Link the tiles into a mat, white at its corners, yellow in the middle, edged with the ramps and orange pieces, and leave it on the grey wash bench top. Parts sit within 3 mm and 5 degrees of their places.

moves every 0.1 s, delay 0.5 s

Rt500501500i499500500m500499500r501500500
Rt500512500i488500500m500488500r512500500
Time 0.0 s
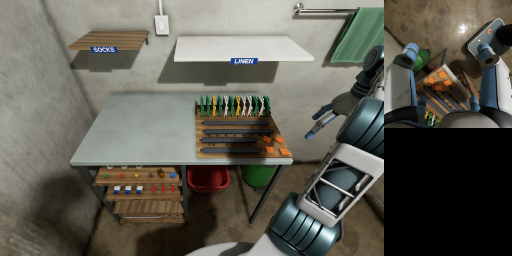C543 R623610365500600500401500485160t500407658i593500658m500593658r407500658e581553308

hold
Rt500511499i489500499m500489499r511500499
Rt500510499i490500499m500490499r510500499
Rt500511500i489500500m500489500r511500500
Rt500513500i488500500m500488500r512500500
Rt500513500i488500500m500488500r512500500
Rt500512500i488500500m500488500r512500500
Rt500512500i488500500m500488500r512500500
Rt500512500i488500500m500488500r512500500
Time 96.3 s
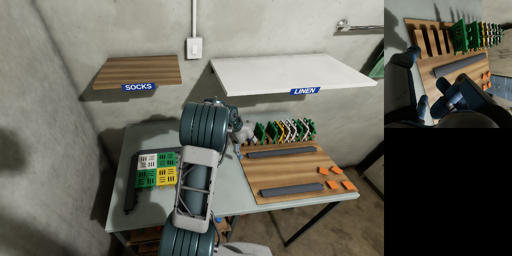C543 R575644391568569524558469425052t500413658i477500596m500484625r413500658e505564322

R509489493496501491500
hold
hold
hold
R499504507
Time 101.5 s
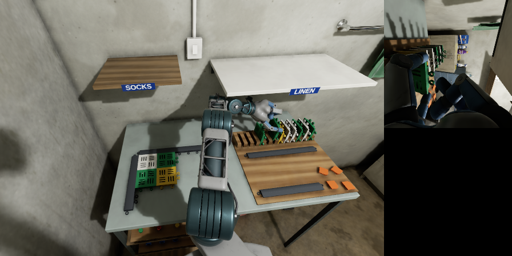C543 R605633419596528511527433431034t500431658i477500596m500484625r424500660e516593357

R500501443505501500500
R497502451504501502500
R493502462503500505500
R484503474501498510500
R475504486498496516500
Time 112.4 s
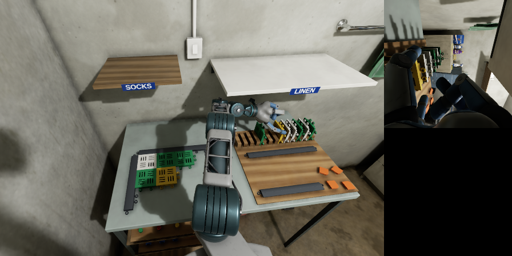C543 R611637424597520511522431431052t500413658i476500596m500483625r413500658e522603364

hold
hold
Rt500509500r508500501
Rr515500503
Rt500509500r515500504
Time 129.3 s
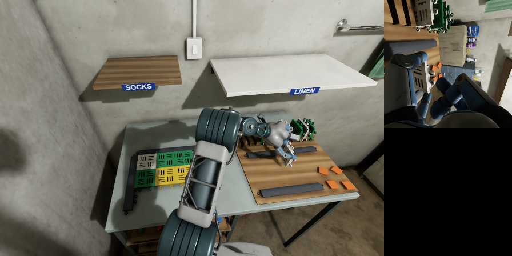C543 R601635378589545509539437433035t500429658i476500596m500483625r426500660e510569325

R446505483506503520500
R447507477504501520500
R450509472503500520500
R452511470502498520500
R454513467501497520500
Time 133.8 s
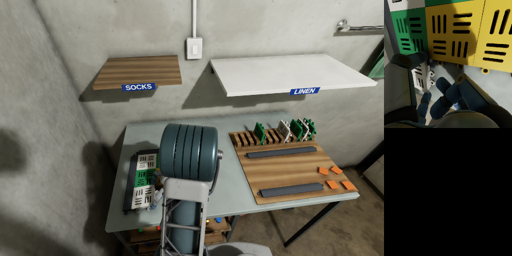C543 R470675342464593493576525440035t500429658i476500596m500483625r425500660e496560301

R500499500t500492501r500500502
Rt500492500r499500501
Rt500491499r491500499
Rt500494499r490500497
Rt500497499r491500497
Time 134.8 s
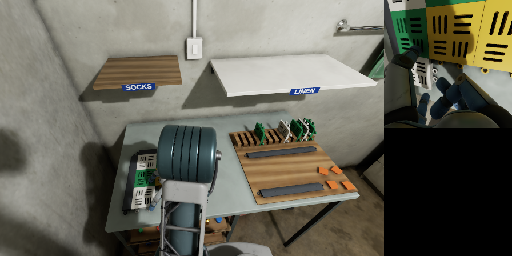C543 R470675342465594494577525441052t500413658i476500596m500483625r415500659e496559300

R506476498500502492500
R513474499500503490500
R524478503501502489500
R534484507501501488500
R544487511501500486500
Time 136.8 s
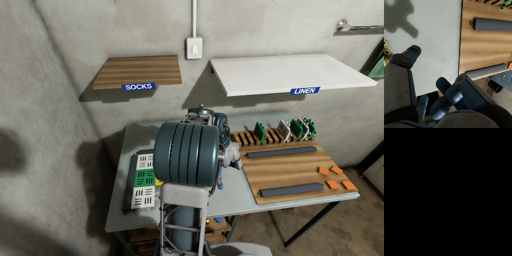C543 R543649357541591503572470437052t500413658i476500596m500483625r413500658e496555298

R556490513502499483500
R556490514502499484500
R556490514502499484500
R556490514502499483500
R555491514502499483500
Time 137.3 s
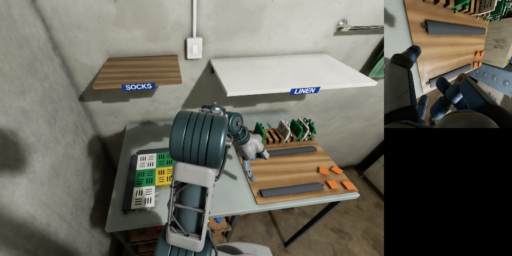C543 R572643364565576506560453436052t500413658i476500596m500483625r413500658e502558309

R556491514502499484500
R556490515503499484500
R556490515503499484500e525529521
R552492521502499484500e525534522
R546493527502499486500
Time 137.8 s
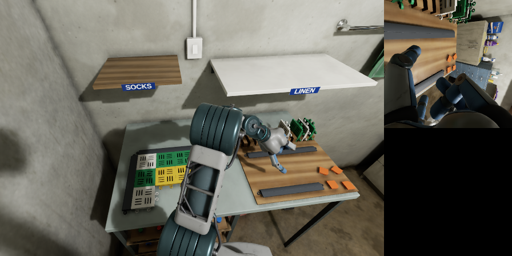C543 R601637371584554508545440435052t500413658i476500596m500483625r413500658e513564321

R536496538501499488500
R526498545501499491500
R513500553501499494500
R505502557
R499504559
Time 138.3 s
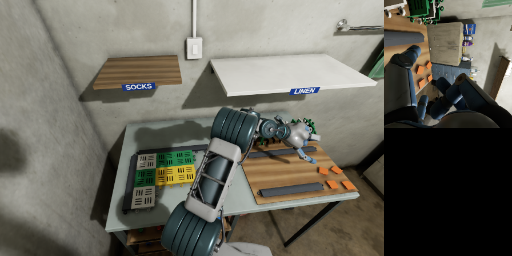C543 R628631381595531510529432432052t500413658i476500596m500483625r413500658e526577334

R497503556
R497503549
R498502541
R498501530
R498501520
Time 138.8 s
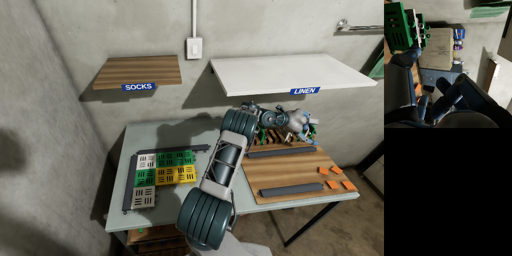C543 R635631407597522510523431432052t500413658i476500596m500483625r413500658e534592354

R498501510
hold
hold
hold
hold
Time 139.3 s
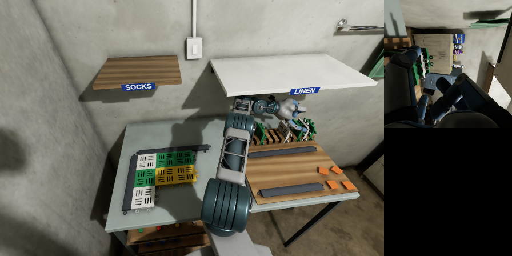C543 R634632426597522510523431432052t500413658i476500596m500483625r413500658e538604366

R503504501500500502500
R506510501500500504500
R510516500499500506500
R511518500499500507500
R509515501499500507500
R507511500500500505500
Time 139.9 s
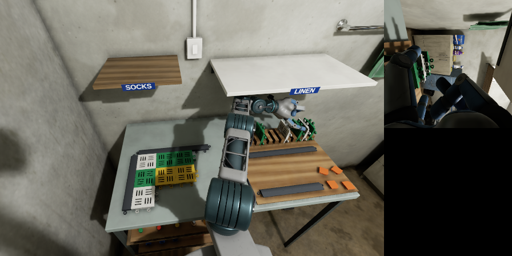C543 R634632427597522511523431432052t500413658i476500596m500483625r413500658e539605367

R504506500500499503500
hold
hold
hold
Rt500508500r503500500
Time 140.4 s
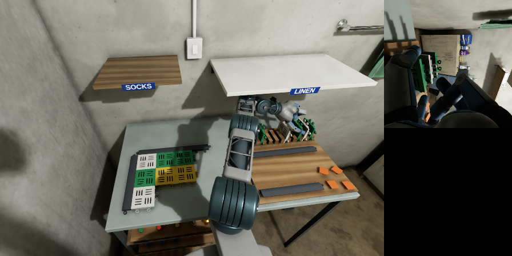C543 R639640427594532510530433432052t500413658i476500596m500483625r413500658e544606367

Rr515500504
Rt500508500r515500504
Rt500509499r515500503
Rr510500501
Rt500507499r508500500
Rt500508500r510500501
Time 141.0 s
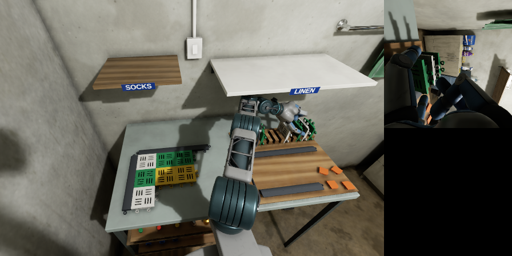C543 R639641427593534511532433433048t500417658i476500596m500483625r414500658e544606367

Rt500510501r512500501
Rt500511501
Rt500512502
Rt500512502
hold
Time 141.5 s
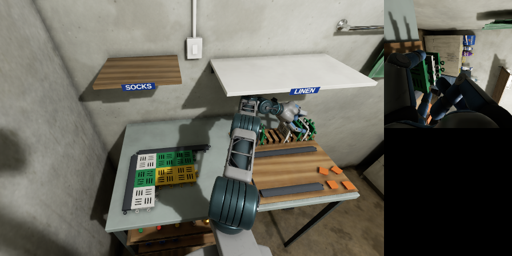C543 R639641427593534511532433433039t500425657i476500596m500483625r427500661e544606367

hold
R497493499500501497500
R493486499501501494500
R491481497501500493500
R491479494501500492500
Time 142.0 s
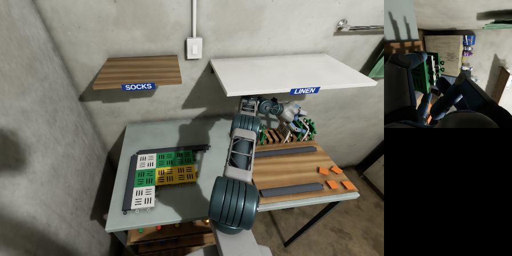C543 R639641427593534511532433433036t500429658i476500596m500483625r426500660e544606367

R495484486501501494500
R499492477e489487486
R504496464
R505497454
R506498447
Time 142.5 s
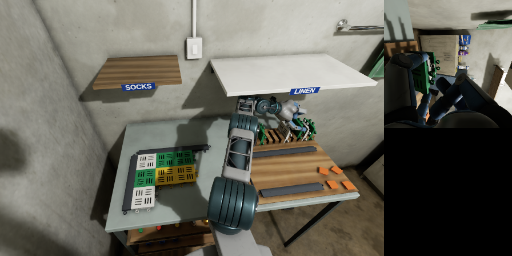C543 R637635426596527511527432432035t500429658i476500596m500483625r425500660e540604366

R506499446
R500500451500500502500
R490500459499501505500
R476502468499501508500
R465504475499501511500
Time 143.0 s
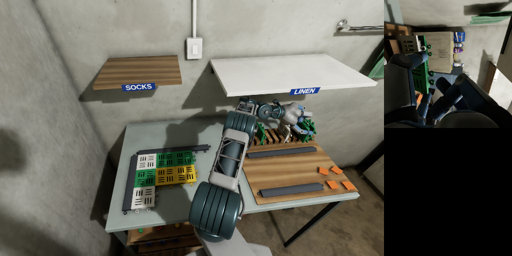C543 R637632407597523511524431431035t500429658i476500596m500483625r425500660e535593353

R454505479498501514500
R448505480497501516500
R446506480497501517500
R446507480498501518500e473479470
R446507480498501518500
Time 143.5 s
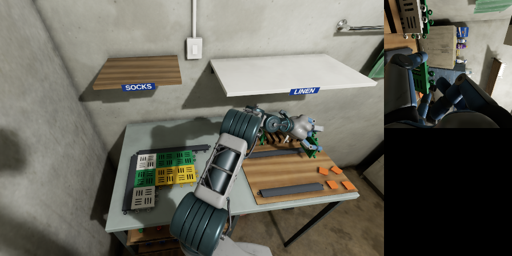C543 R631633388595530511529433432035t500429658i476500596m500483625r425500660e527580338

R445507480498501517500
R445508480497501517500
R445509481497500518500
R446509481497501518500
R446509481497501518500
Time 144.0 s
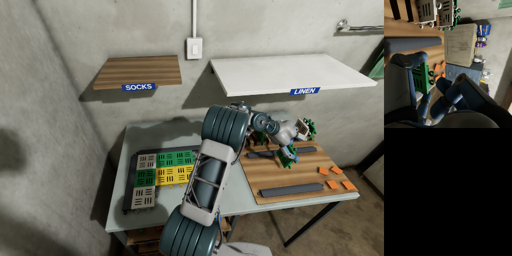C543 R604636378583556509547441434035t500429658i476500596m500483625r425500660e513567323

R446510481498501517500
R446510481498500517500
R446511481497500517500
R447512481497501518500
R447513481497501518500
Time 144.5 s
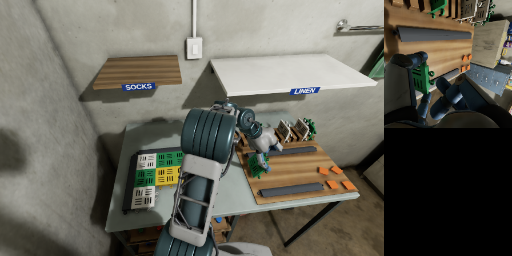C543 R576641367563578506562455436035t500429658i476500596m500483625r425500660e504559309

R447513481498500517500
R446513482498500517500
R446513482498500518500
R447513482497500518500e499499484
R447513482497500517500e500501486
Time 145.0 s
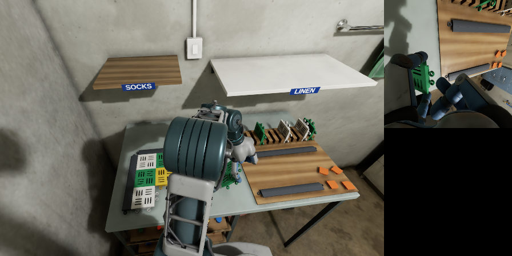C543 R547648357538593503572472437035t500429658i476500596m500483625r425500660e498554296

R448515484498500516500
R449519488498500515500
R456521495498500512500
R465521501499500509500
R476517505500500506500
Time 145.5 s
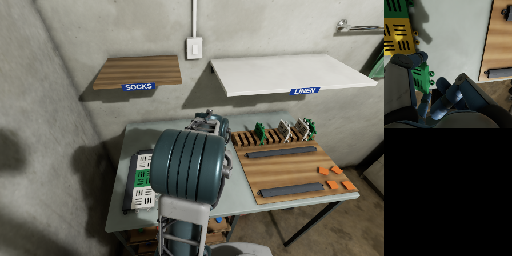C543 R519655346510600499578492437035t500429658i476500596m500483625r425500660e496553286

R486513506
R494507505
hold
hold
R500499500
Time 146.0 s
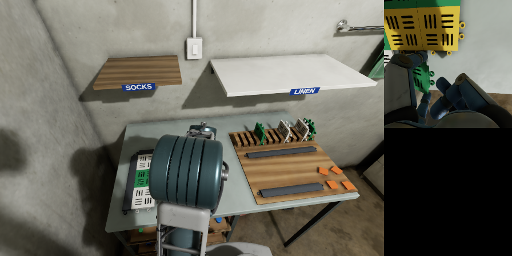C543 R496665342490599497578506437035t500429658i476500596m500483625r425500660e496555290

hold
R500501500500500501500
R501503500499499503500
R501505501499498505500
R501507501499497507500
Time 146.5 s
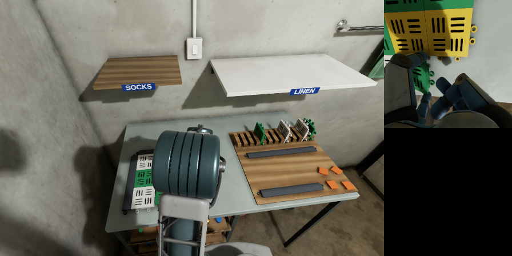C543 R493667344488599497578507437035t500429658i476500596m500483625r425500660e496556292

R501508500500496507500
R501508500500497507500
R501507500500498505500
R501507500500499504500
R500506501500499502500
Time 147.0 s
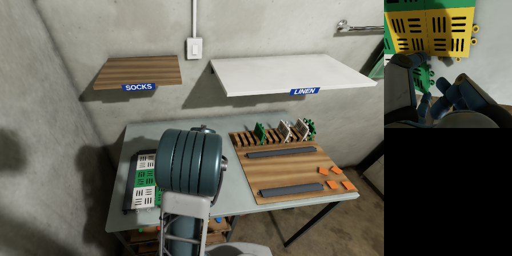C543 R493669344484599496578510439035t500429658i476500596m500483625r425500660e498556295

R499503502500500500500
R499500503500500498500
R498499502500500497500
R498499501
R499499500501500498500
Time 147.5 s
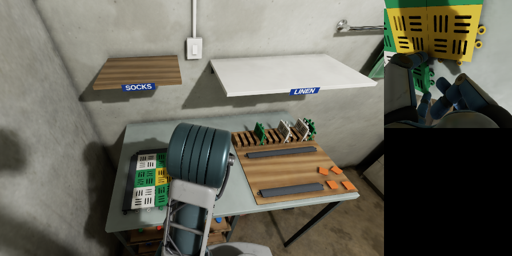C543 R493673344475597495580518442035t500429658i476500596m500483625r425500660e501558299

R500499500501500498500
hold
hold
hold
Rt500491501r498500501
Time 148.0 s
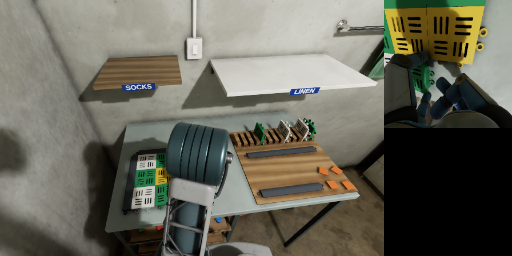C543 R493673345478597495580515442035t500429658i476500596m500483625r425500660e500558299

Rt500492501r499500501
Rt500492501
Rt500490500r499500501
Rt500491499r497500500
Rt500495499r495500500
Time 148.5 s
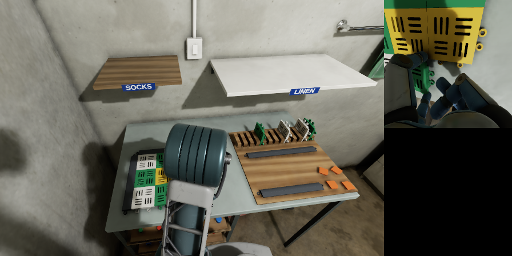C543 R493673345479598496580514442039t500426659i476500596m500483625r424500661e499558298

Rr491500498
Rr492500497
Rt500499499
Rr497500498
hold
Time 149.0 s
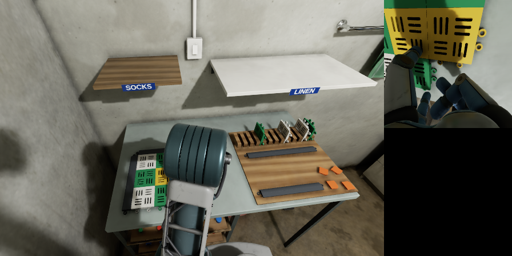C543 R493673345479598496581514442051t500413658i476500596m500483625r421500661e499558298

hold
R501492499500501498500r500500499
R502484498500502495500
R506476497500503493500
R512473498500504491500
R523477502501503489500
